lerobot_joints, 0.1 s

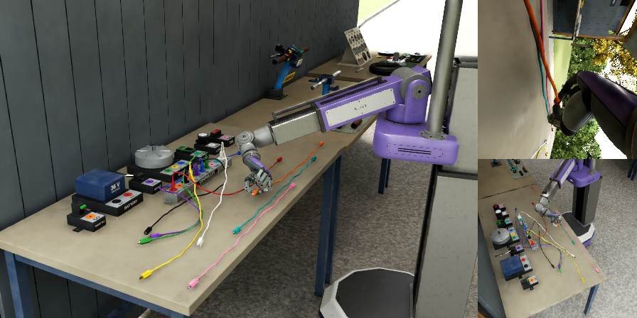R joints -23 71 154 -116 89 5, 520 410 43, 14 81 -57, -97 22 8, 0, tips 17 35 104, 19 59 104, 7 33 71, -8 29 66, -17 31 58. Torso joints 693. Base. Camera 108 1967 805, 27 -89 -37, -96 -29 1
{"j1.pos": -22.7, "j2.pos": 70.6, "j3.pos": 154.1, "j4.pos": -115.7, "j5.pos": 89.4, "j6.pos": 5.3, "grip.pos": 0, "thumb_x.pos": 16.8, "thumb_y.pos": 34.6, "thumb_z.pos": 104.5, "index_x.pos": 19.0, "index_y.pos": 59.1, "index_z.pos": 103.7, "middle_x.pos": 6.8, "middle_y.pos": 32.7, "middle_z.pos": 71.5, "ring_x.pos": -8.0, "ring_y.pos": 29.0, "ring_z.pos": 65.6, "little_x.pos": -16.9, "little_y.pos": 30.6, "little_z.pos": 57.8, "t1.pos": 693.2, "forward.pos": 0.0, "left.pos": 0.0, "turn_left.pos": 0.0}

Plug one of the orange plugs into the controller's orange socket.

{"j1.pos": -21.6, "j2.pos": 70.1, "j3.pos": 140.7, "j4.pos": -110.6, "j5.pos": 85.3, "j6.pos": 5.8, "grip.pos": 0, "thumb_x.pos": 17.2, "thumb_y.pos": 44.5, "thumb_z.pos": 98.2, "index_x.pos": 20.5, "index_y.pos": 50.5, "index_z.pos": 99.3, "middle_x.pos": 6.7, "middle_y.pos": 32.7, "middle_z.pos": 71.1, "ring_x.pos": -8.3, "ring_y.pos": 29.2, "ring_z.pos": 63.6, "little_x.pos": -16.0, "little_y.pos": 30.6, "little_z.pos": 57.3, "t1.pos": 693.2, "forward.pos": 0.1, "left.pos": 0.1, "turn_left.pos": 0.0}
